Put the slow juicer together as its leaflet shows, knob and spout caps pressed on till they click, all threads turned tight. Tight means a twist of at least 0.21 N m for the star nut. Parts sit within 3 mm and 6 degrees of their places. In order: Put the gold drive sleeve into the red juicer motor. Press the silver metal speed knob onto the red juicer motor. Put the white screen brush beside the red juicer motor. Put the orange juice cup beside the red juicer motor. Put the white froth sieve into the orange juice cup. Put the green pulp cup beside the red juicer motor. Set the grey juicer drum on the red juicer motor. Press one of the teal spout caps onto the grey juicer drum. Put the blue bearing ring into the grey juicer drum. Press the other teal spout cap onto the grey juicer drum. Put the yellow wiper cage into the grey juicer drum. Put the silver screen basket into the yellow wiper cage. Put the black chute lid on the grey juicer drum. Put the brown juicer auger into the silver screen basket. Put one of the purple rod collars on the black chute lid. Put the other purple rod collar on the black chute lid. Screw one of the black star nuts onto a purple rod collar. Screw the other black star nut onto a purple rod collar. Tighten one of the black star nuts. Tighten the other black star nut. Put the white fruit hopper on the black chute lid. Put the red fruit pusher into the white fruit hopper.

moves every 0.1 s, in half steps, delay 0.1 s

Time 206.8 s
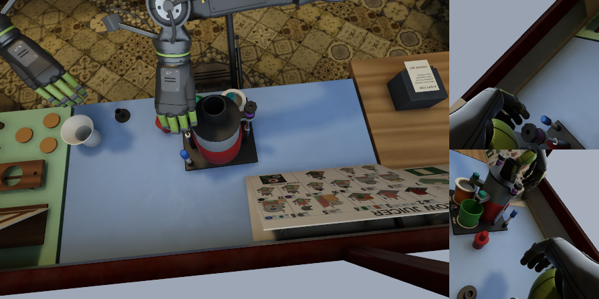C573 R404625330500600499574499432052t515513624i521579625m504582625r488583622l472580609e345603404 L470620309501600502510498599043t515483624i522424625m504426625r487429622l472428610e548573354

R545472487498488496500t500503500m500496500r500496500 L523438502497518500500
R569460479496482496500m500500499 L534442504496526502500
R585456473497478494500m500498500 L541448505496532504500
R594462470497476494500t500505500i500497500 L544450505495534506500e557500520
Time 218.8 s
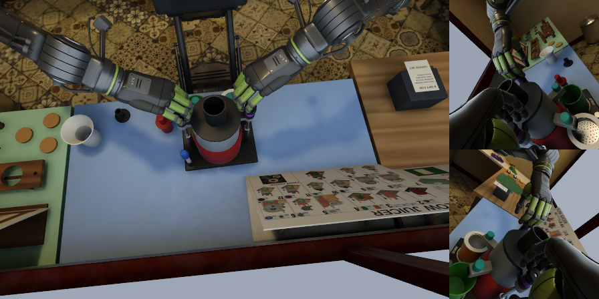C573 R467625313518598498598482488048t515517624i521576625m505584626r487582622l472579609e371581358 L513625325484598493591517537045t516483624i521425625m504423625r487417622l472421609e598603382

R508500456m499491499 L496500436m500501500r500507499
R525502493i499494499m500497499r501500500 L520502420i500499500r500502500
R525498512i500496500m500499500r500501500 L521498448m500499500r500499500
R512496511i500499500m500501500 L509496487
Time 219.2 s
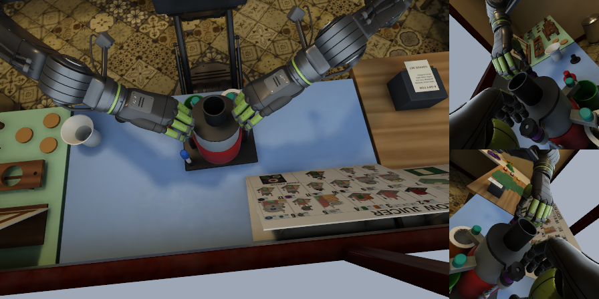C573 R470626306518598498598482487044t515517624i521576625m504575625r488576621l472579609e377581353 L513625311484599493591517537044t515483624i521424626m504424625r488425621l472421609e593603376

hold
hold
hold
hold
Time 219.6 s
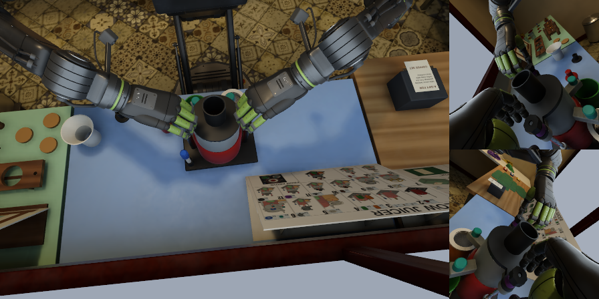C573 R471625307518598497598482487044t515517624i521576625m504576625r487577621l472579609e377581353 L514625311484598493592517536044t516483624i521424625m504424625r488423621l472421609e592603375

hold
L497498500
hold
hold
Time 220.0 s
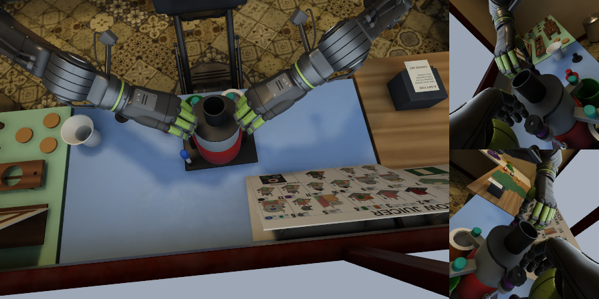C573 R471625307518598497598482487044t515517624i521576625m504576625r487577621l472579609e377581353 L514625311484598493592517536044t516483624i521424625m504424625r488423621l472421609e592603375

hold
R505500545 L521500503
R506500585e471486528 L537500507
R490496575e467488532 L517498535
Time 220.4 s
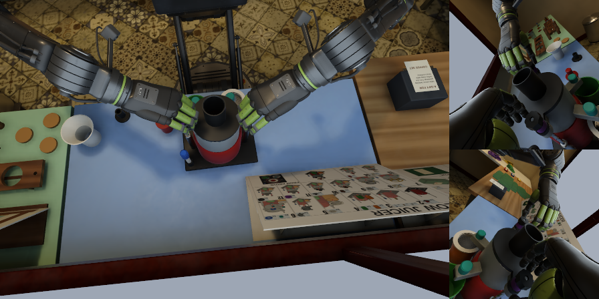C573 R472626313518598498598482487044t515517624i521576625m504576625r487577621l472579609e376580354 L517626311484599493591517537044t516483624i521424625m504424625r487423621l472421609e593603376

R470496538e469502528 L487496561
R470498486e489512506 L470498576
R482498445e513512482 L467498573i502511499
R488498421 L469500531i501504500m501509499
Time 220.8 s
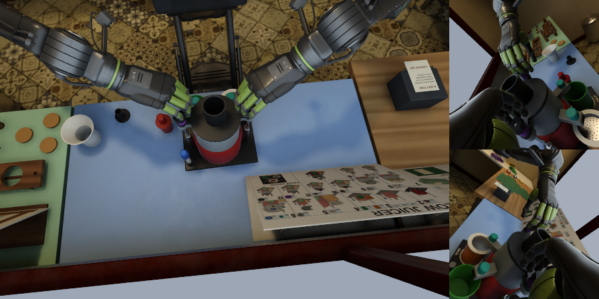C573 R467625317518598498598482488044t515517624i521576625m504577625r489586622l472579609e370580359 L514625322484598492591518537047t516483624i521423625m504419626r486417622l472421609e597603381

R491498421r499491499 L475500480i500501500m500503499r502508500
R508500456m499492499r500497500 L497500435i500498500r501506500
R526500502r500499500 L524498418m500499500r500501500
R529498554i499496500m500499500e498480509 L540496447i500499500e493498490
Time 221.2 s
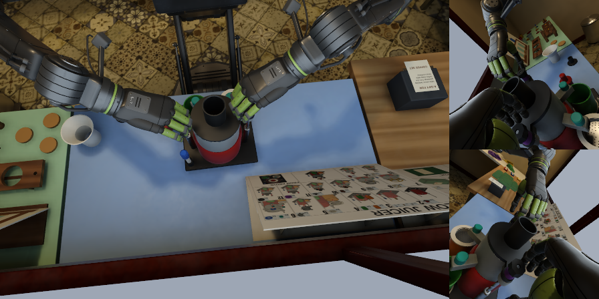C573 R469626306518598498598482487045t515517624i521577625m504576625r487576621l472579609e376582354 L512626315484599493591517537044t515483624i521424625m504425625r488424622l472421609e594603377

R518496587i500499500m500501500e478476526 L542496493
R492496577 L518496536r500499500
R470496541i500501500 L487498564
R471498484 L468500576
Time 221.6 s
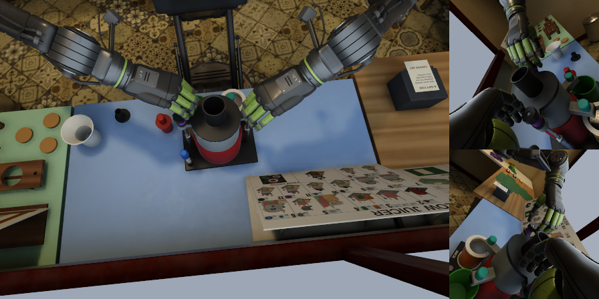C573 R470626320518598497598482487044t515517624i521575625m504576625r487576621l472579609e372578358 L518625314484598492591518537049t516483624i519415626m504424625r488423621l472421609e595603378

R481500444r500499500 L466498572i501511499
R487498420r499493500e527510471 L469498531i500503500m502508499
R491498421r499491499 L475498480r502508499
R508500456m499492499 L497500435i500499500m500501500r501506499
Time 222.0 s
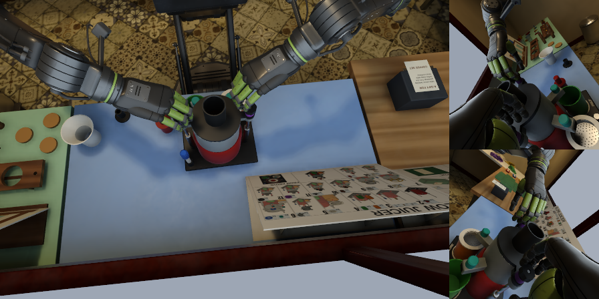C573 R467625310518598498598482488049t515517624i522581626m504581626r488577622l472579609e373581356 L511625324484598492591517537044t516483624i521425625m504424625r487421622l472421609e597603381

R526502502i499494499 L524500418i500499500r500501500
R529498554i500497500m500499500r500501500 L541498450m499499500e491500489
R519496588i500499500e480478525 L542496493m500499500e512496514
R492496577e470486532 L518496536
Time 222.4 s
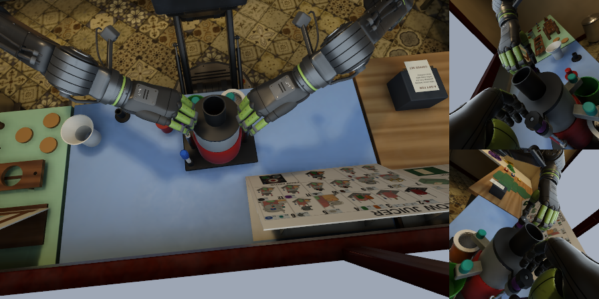C573 R471626313518598498598482487044t515517624i521576625m503576625r487576621l472579609e376580354 L516626310484599493592517536044t516483624i521424625m504424625r488424621l472421609e593604376

R470496538 L487496561
R470500483i500501500 L468500576i501506500
R481498444 L466498572i501511500m501504499
R488498421r499493500 L470500532i500504500m501509498
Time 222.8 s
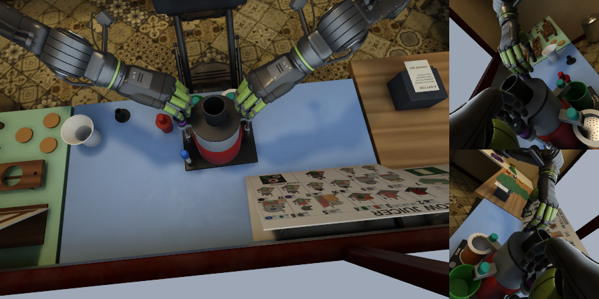C573 R467626317518598498598482488044t515517624i521576625m504576625r489586622l472579609e370579359 L514625322484598492591518537047t516483624i521423625m504419626r486417622l472421609e597603381

R491498421r499491499 L474500481i500501500m500503499r502509499
R508500456m499492498e530496476 L496500436i500499500r501505499
R524500492i498493499 L519500417m500499501r500501500
R525498512499500504500i500497500m501500500r500501500 L521498448501494499500
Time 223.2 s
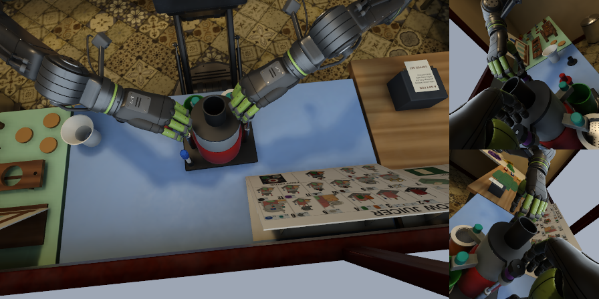C573 R469626306518598498598482487045t515517624i521578625m504576625r487576621l472579609e376581354 L512626315484599493591517537044t515483624i521425625m504425625r488424621l472421609e594603377

R515494514499500510500i500499500m500501500 L508496488501488499500e500486497
R508492515501500517500 L500494508500480497500r500499500e509480508
R506494514502500521500 L496494510501472496500
R505494510502500518500 L495496506504468496500
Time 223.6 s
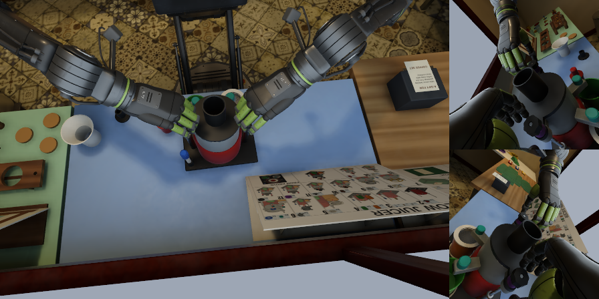C573 R471625309509600498599491487044t515517624i521576625m504576625r487577621l472579609e380577353 L514625311487599493587515547044t516483624i521424625m504424626r488423621l472421609e593601376

R503498506502502513500 L496498504507468495500
R500496503502502507500 L496496504505468494500
L495496509504468496500
L495496509504468496500
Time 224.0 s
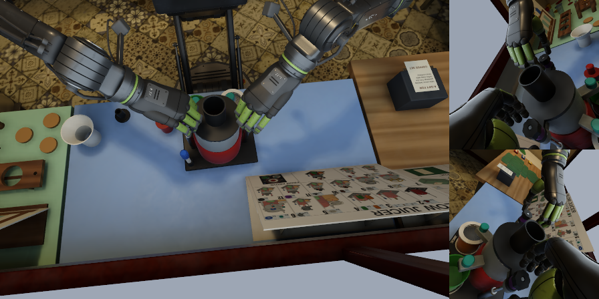C573 R472625309500600500599500487044t515517624i521576625m504576625r487577621l472579609e384573352 L513625312492600494574510567044t516483624i521424625m504424626r488423621l472421609e593597376

L496496507505468494500
L495496506505468494500
L495496506504468496500
L495498506504470496500
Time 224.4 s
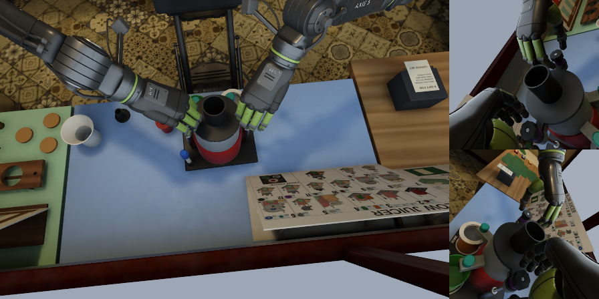C573 R472625309500600500599500487044t515517624i521576625m504576625r487577621l472579609e384572352 L512625313497600497555505583044t516483624i521424625m504424626r488423621l472421609e592594375

L497496506504472496500
L497496506504476496500
L497498506503484497500
L497498503501492499500
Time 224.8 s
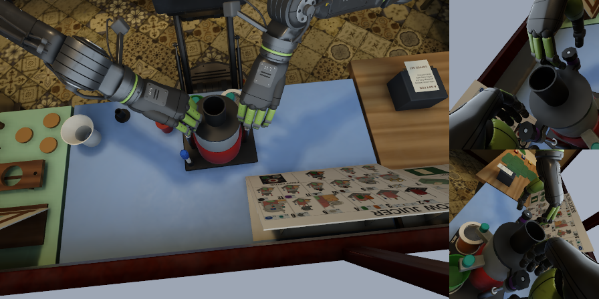C573 R471625309500600500599500487044t515517624i521576625m504576625r487577621l472579609e384572352 L512625314500600499538501592044t516483624i521424625m504424626r488423621l472421609e589591373

hold
hold
hold
hold
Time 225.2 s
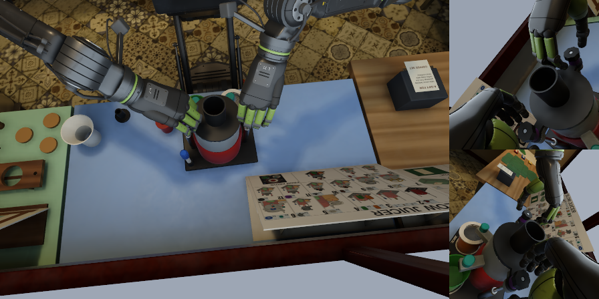C573 R471625309500600500599500487044t515517624i521576625m504576625r487577621l472579609e384572352 L512625314500600500536500593044t516483624i521424625m504424626r488423621l472421609e588590372

L500498503
R500498506 L502498504
hold
hold
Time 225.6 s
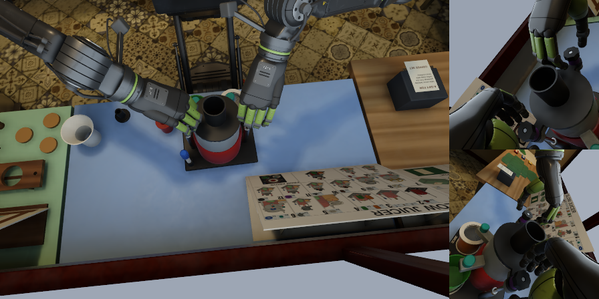C573 R472625310500600500599500487044t515517624i521576625m504576625r487577621l472579609e384572352 L512625314500600500536500593044t516483624i521424625m504424626r488423621l472421609e588590372

hold
Rt500505500i500495500m500496500r500496500l500495500 Lt499495500i500505500m500506500r500505500l500507500
hold
Rm500496500r500496500l500495500 Li500505500m500506500l500507500
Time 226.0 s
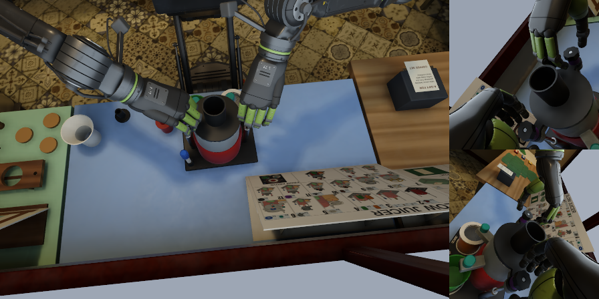C573 R472625310500600500599500487040t515519624i521574625m504575625r487575621l472576609e384572352 L512625314500600500536500593040t515481624i521426626m504426626r488425621l472424609e589590372

Rt500504500i500495500m500496500r500496500l500495500 Lt500496500i500505500m500506500r500505500l501506500
Rt500503500m500496500r500496500l500495500 Lt500496500i500505500m500506500r500505500l501506500
Rt500504500i500496500m500496500r500496500l500495500 Lt500496500i500505500m500506500
Rt500504500i500495500m500496500r500496500l500495500 Lt500496500i500506500m500506500r500505500l500505500
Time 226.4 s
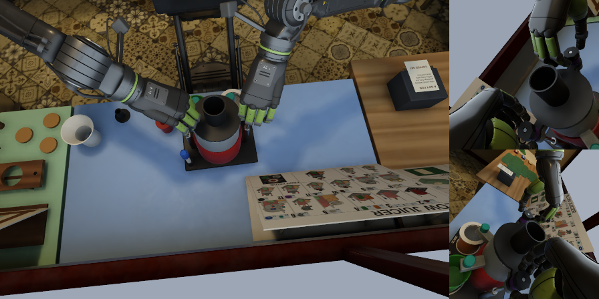C573 R472625310500600500599500487030t515524624i521568625m504570625r487570621l472570609e384572352 L512625314500600500536500593028t515476624i521432626m504434626r488431621l473432609e589590372

Rt500504500m500496500r500496500l500495500 Lt500496500i500501500m500501499r500505500l500504500
R500496503t500504500i501500500m500496500r500496500l500495500 L499498504t500495500l500504500
Rt499499500i500501500m500496501r500496500l500495500 Lt501485496i500509497m500506497r500507500l500504500
Rm500496501r500496500l500495500 Lt503470489i499519494m500512496
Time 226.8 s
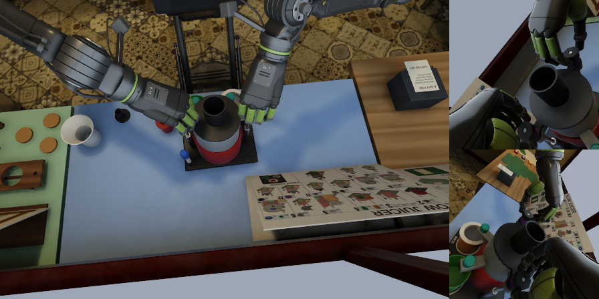C573 R472625310500600500599500487025t515526625i521567626m504565625r488565621l472564609e384572352 L512625315500600500536500593025t515473625i521433626m504434626r488437621l473437609e588590372

Rt500510498i499494499m500499499r500495500l500499500 Lt506459480i499526490m501516494
Rt502526492i499486496m501495497
Rt503529490i499484495m501494496 Lt505460480i499526490m501517494r500502500l500502500
R500498503500506500500t503529489i500484495m501492497 L500496500500508500500
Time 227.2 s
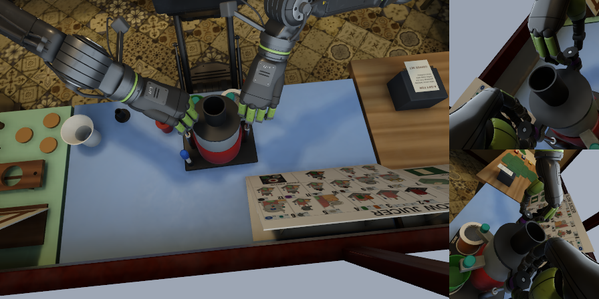C573 R471625310500600500599500487022t515528624i521565625m504565625r488560621l472562609e384572352 L512625315500600500536500593020t515470624i522436625m504435626r488442621l473440609e589590372

R501498501500516500500t504530488i499483494 L499496501500520500500m501517493e506500505
R501498501500526500500t504533486i499480493m500490496 L499498501500530500500i492521491
R501498501499530499500t505537483i499479492m500489496 L499496501500532500500
R500498500499530499500t506540480i499477491m500488495e502470515 L499496501500532500500
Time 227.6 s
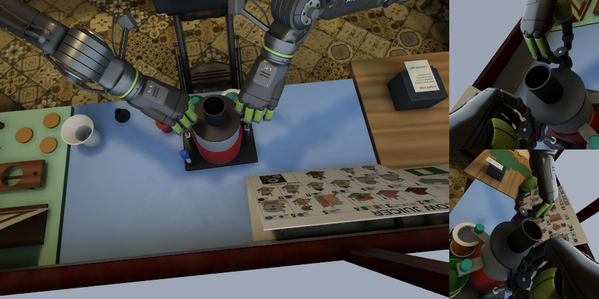C573 R472625310500600500596500473021t514529624i521564625m504565625r488560621l472562609e383570353 L512625315501600500550500586018t515470624i525438625m503437626r488443621l473441609e590591373

R500498500500530500500m501487495 L500498500500532500500
R501498499500530500500t508541480i498475490m501484494r500498500l500497500 L504498498500532500500
R500498497500530500500i498475490 L504498498500530500500
R499498499499530501500 L501498499500530500500
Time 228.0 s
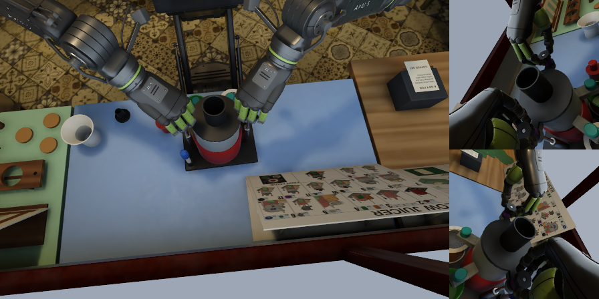C573 R471625310501600500588499453019t513530624i526562625m505566625r488559621l472561609e383564356 L512625315501600500569500572018t518470624i520436626m503437626r488443621l473441609e590593373

R500498500499530501500t508539482i493480492e512474511 L500498500500532500500t501461480i500525489
R499498499500530500500t510539481i496478491e509486505 L501498501500532500500
R497498497500532500500t510541479i498476490e509490502 L500498500500532500500t497462480i500526489
R497498497499532501500e508494500 L499496501500532500500
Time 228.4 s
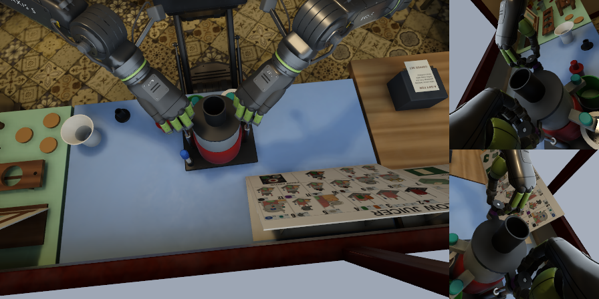C573 R472625310501600500576499435019t514530624i520563625m504565626r488558621l472559609e385559359 L512625315500600500584500555017t522469624i521435626m503438626r488443621l473441609e590595373

R497498497499530501500e507498495 L499496501500532500500
R499498499500526500500 L499496501499526499500t494463481
R499498499500518500500 L500496500500518500500
R497498500499514501500 L501496501500512500500t491463481i503527489
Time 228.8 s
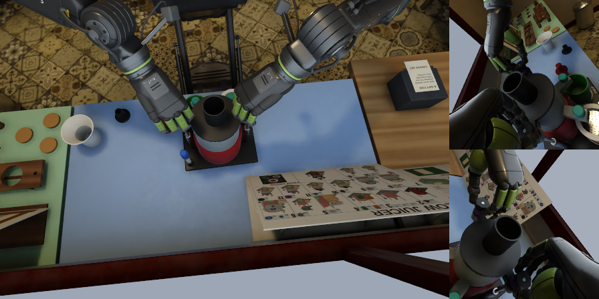C573 R472625310501600499561499421018t513530624i526561625m505566626r488558621l472559609e387557359 L512625315500600499593500536017t523469623i516436625m503439625r488443621l473441609e588597371

R497498500499512501500t510542479m500483493 L500496500500510500500
R497498500500510500500 L499496501500512500500t490463481
R496498499500510500500t512541478 L497496500499512499500t491463481i492516493m502517493
R496498499500512500500 L499496499499510499500i490512495m502518492
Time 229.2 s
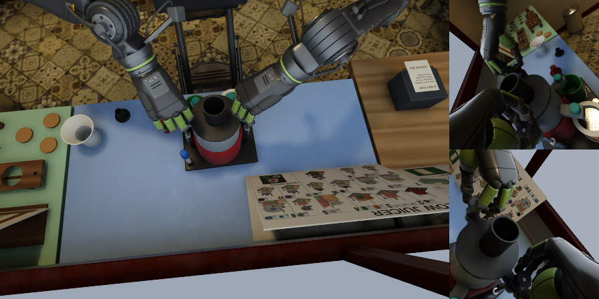C573 R472625310501600499555499417018t513530624i526561625m505566626r488558621l472559609e389556359 L512625315500600499596501529013t520468623i530445623m503436626r488443621l473441609e587598370

R497498497500512500500 L497496497500510500500
R499498499500510500500 L497496494500510500500i495517492m503521490
R499498499500510500500 L500496492499510499500
R496498499501512501500i494477489 L500498492499510499500
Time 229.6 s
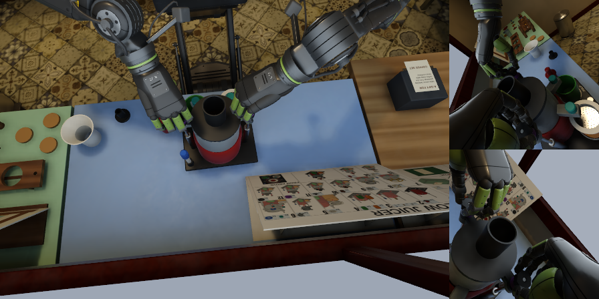C573 R472625310501600499549498413018t515531624i526561625m505566626r488558621l472559609e390554359 L512625316500600499598500521015t517468623i523441625m501435627r488443621l473441609e587599369

R496498499501512501500 L498496493500510500500
R499498499500512500500 L498496493500512500500
R497498500500510500500t511541478i493477489m500482492 L498496493499512499500
R497498500500510500500 L497496492499510499500
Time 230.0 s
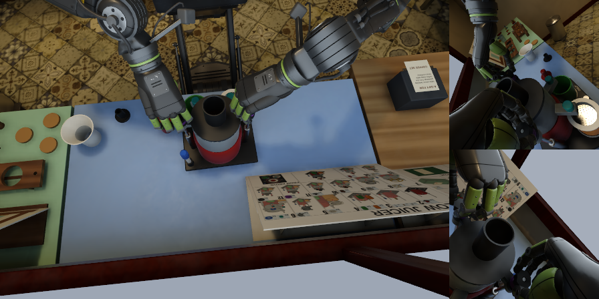C573 R472625310500600499542499409018t515531624i527560625m505566626r488558621l472559609e392553359 L512625316500600500599501513015t517468623i524442625m502435627r488443621l473441609e585599368

R496498499500512500500 L497496492499510499500t494464482m503522489
R491498498500512500500t507539479i502476490 L498496493499512499500
R490498499500512500500 L495496493499512499500e490494490
R492498500500512500500t502538480m501485493e510494501 L495496493499508499500e493492493
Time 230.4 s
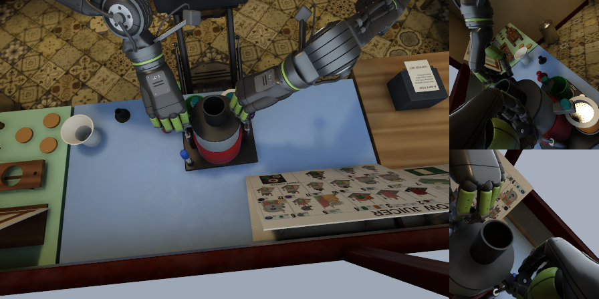C573 R472625310501600499536498407016t523532623i521563625m504565625r488558621l472559609e394552359 L512625316500600499600500506015t518468623i524441625m502435627r488443621l473441609e584600367

R497500500500500500500i496475488m500484493 L497498500500500500500e503502503
R499498501 Lt492464481
hold
Rt501538480i501476490
